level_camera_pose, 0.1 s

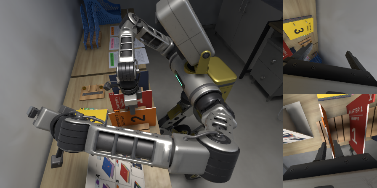R -67 559 427, 0 100 0, -12 0 99, 25. L -290 398 281, -67 49 55, -63 -77 -9, 110. Base. Camera 728, -4 74 68, 100 5 0
R483640357500600500488500599025 L427599320433549555437423491110 B500500500

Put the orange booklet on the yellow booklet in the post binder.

R483644357 L427599320433549556437423491110
